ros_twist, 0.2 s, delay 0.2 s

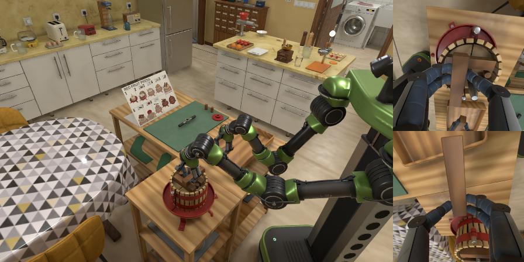R 561 -261 954, 17 -1 -98, -59 80 -11, 22, tips 0 -19 145, 12 20 146, -12 20 146. L 735 -26 1005, -3 0 -100, 71 -70 -2, 22, tips 0 20 145, 12 -18 145, -12 -19 145. Base. Camera 763 744 1844, -5 -80 -60, -100 5 2

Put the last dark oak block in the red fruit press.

right_twist: {linear: {x: 0.000, y: 0.000, z: 0.000}, angular: {x: 0.00, y: 0.00, z: 0.00}}
right_gripper: {position: 0.007}
right_thumb: {thumb_x: 0.000, thumb_y: 0.000, thumb_z: 0.000}
right_index: {index_x: 0.000, index_y: 0.000, index_z: 0.000}
right_middle: {middle_x: 0.000, middle_y: 0.000, middle_z: 0.000}
left_twist: {linear: {x: 0.001, y: 0.001, z: -0.033}, angular: {x: 0.00, y: 0.00, z: 0.00}}
left_gripper: {position: 0.007}
left_thumb: {thumb_x: 0.000, thumb_y: 0.000, thumb_z: 0.000}
left_index: {index_x: 0.000, index_y: -0.006, index_z: 0.000}
left_middle: {middle_x: 0.000, middle_y: 0.000, middle_z: 0.000}
cmd_vel: {linear: {x: 0.000, y: 0.000}, angular: {z: 0.00}}
